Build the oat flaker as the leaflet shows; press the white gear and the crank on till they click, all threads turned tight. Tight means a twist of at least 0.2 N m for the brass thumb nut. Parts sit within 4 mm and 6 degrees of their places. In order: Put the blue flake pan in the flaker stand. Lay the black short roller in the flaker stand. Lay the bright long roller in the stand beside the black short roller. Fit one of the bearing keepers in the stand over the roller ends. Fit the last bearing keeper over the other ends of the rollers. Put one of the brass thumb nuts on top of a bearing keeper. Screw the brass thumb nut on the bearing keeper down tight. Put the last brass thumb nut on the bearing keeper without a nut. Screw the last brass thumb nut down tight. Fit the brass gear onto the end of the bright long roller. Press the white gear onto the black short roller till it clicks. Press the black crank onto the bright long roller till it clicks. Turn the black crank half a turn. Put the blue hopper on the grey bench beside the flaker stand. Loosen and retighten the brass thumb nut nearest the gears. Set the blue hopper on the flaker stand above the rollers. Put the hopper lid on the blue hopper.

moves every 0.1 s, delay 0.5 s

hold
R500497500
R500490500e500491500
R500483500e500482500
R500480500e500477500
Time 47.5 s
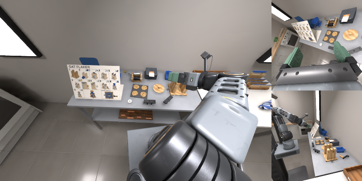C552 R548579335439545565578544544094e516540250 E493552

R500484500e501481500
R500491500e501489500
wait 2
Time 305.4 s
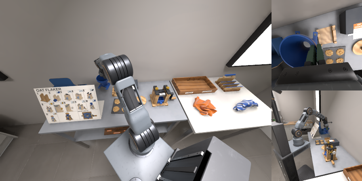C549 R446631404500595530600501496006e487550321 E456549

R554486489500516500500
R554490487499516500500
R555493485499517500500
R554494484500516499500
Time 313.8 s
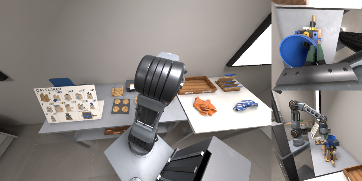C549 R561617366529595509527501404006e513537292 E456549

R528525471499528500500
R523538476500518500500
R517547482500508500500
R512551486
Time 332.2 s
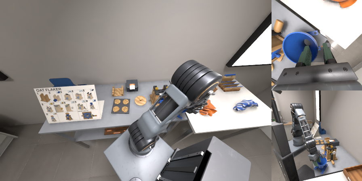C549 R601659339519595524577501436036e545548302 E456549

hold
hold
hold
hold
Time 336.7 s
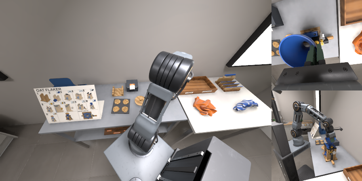C549 R569624381498596529600500507006e525541305 E456549

hold
hold
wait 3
R500499500
hold
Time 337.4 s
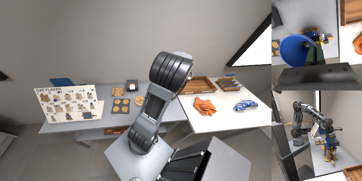C549 R569625381498596529600500507015e525541305 E456549

hold
R498490500500499500500
R496474500500498499500
R485470499499489496500
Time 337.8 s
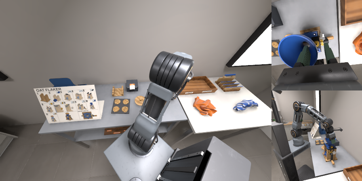C549 R569625381498596529600500507046e525541305 E456549

R467480497497476492500
R454491496495467489500
R450496495495465488500
R449499495495464488500
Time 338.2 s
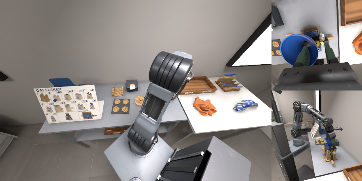C549 R568622381498596529600500508046e524541305 E456549

R449503495495464488500
R451511496495465488500
R455520496495465489500
R462531496495465489500
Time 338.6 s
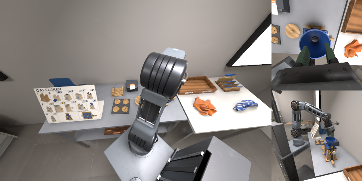C549 R551614379501597523586487549046e515537297 E456549

R471541497496465489500
R478547498496466489500
R481549498495465488500
R482548498495465488500
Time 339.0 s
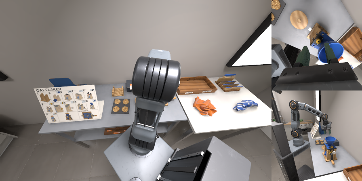C549 R530618377508598518547480586046e511537293 E456549

R482549498495464489500
R483547498496465489500
R484545498496467489500
R486536498497473491500
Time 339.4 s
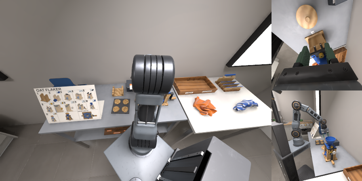C549 R520637376517597518494483598046e509538301 E456549

R491524499498482495500
R496512500499491497500
R499504500
R499500500500499500500
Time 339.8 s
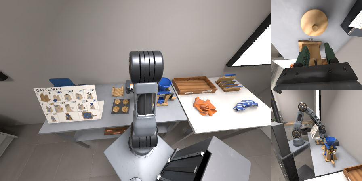C549 R513658376523595522444495583046e506543315 E456549

R500500500
hold
hold
hold
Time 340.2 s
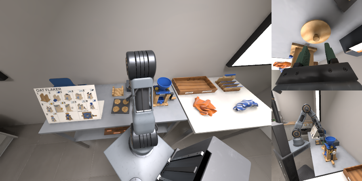C549 R510665376525594524430500572046e504546321 E456549

R504512504
R509524507
R509527508
R507522506501501500500
R505518504
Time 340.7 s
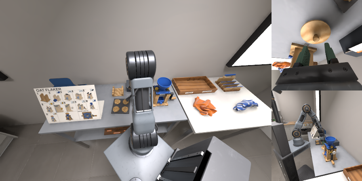C549 R510665376524594524430500571046e504546321 E456549

R504515503
R503509502
hold
hold
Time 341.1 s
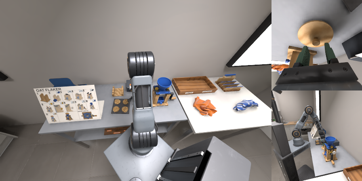C549 R513674378525594524430500572046e504552330 E456549

hold
R500500500500500500460
R500500500500500500460
R500500500500500500460
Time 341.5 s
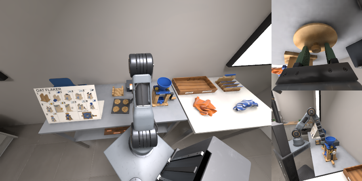C549 R515679380525594524431500572046e505555334 E456549

hold
R500500500500500500462
hold
hold
hold
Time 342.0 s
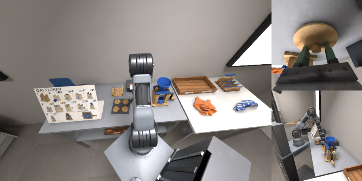C549 R515679380525594525431500572043e505555334 E456549

hold
hold
R500484500
R501468501
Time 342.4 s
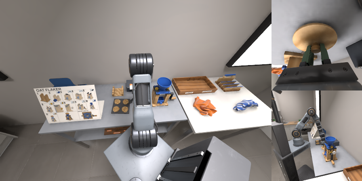C549 R515679380525594525431500572023e505555334 E456549

R508458504
R516455507
R517450510500499499500
R513448510500498499500
R508445509500495500500
R506445508499491500500
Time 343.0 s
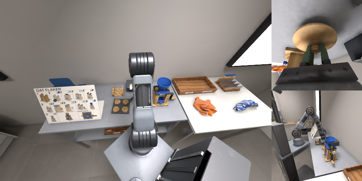C549 R515670380525594525431499572023e506548326 E456549

R508448508499485500500
R510451509500482500500
R506450508500485500500
R503451506500489500500
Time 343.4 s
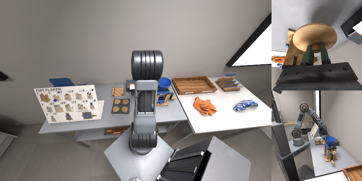C549 R521648384525594525429500571023e509541310 E456549

R516461504500492500500
R532474502500494500500
R531488501500496500500
R519497500
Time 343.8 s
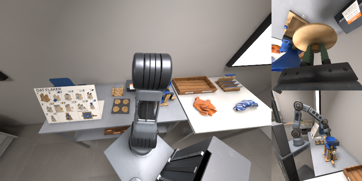C549 R525626387518594529416499554023e510537298 E456549

R508501500500499499500
hold
R501500500
hold
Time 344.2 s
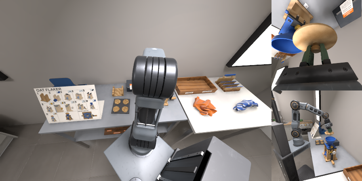C549 R533611388514594531410499544023e511537295 E456549

hold
R513501497
R526502494
R531503492
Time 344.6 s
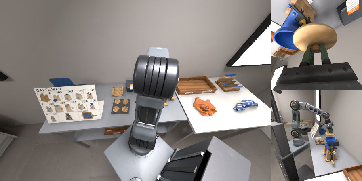C549 R536611388514594531410500543023e511537295 E456549

R530503492499500500500
R529503492
R528503493
R521506495
R512508497
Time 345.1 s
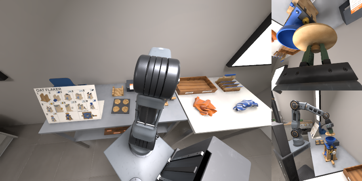C549 R542612387514594531410499543023e512537295 E456549

R505509498
R502507499
R500506500
R500505500
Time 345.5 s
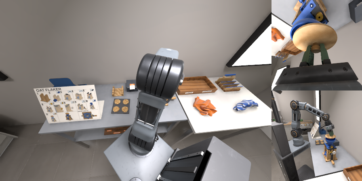C549 R555613383514594531410500543023e515538297 E456549

R500503500
hold
hold
R500501500500500500537
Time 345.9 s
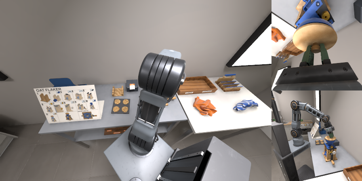C549 R558617383514594531410500543023e516538298 E456549

hold
hold
hold
hold
hold
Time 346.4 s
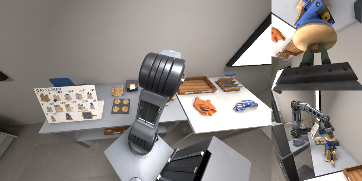C549 R558618383514594531410500543023e516538298 E456549

hold
hold
R500492499
R499477498
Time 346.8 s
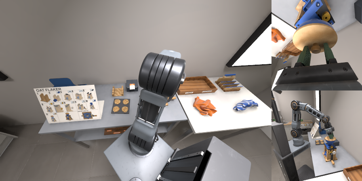C549 R558618383514594531410500543046e516538298 E456549

R496468491
R490470480
R486474472
R485477470
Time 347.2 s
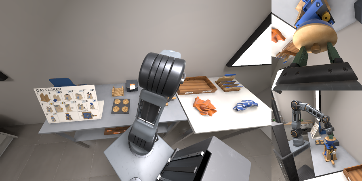C549 R558617382514594531410500543060e516538298 E456549

R487483474
R491490483
R496495492
hold
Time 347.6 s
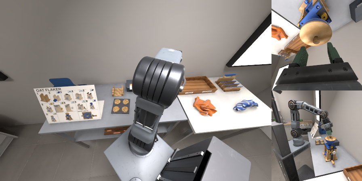C549 R554605375514594531410500543060e511536287 E456549

hold
R500500500
hold
hold
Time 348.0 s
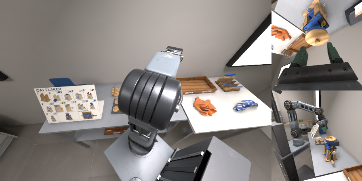C549 R550599367514594531410500543060e506536278 E456549

hold
hold
hold
hold
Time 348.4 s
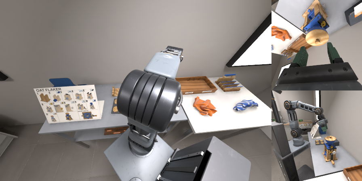C549 R550599367514594531410500543060e506536278 E456549

hold
hold
hold
hold
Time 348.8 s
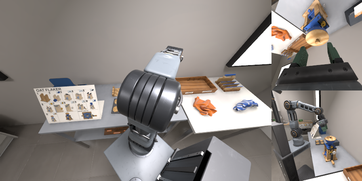C549 R550599367514594531410500543060e506536278 E456549

done
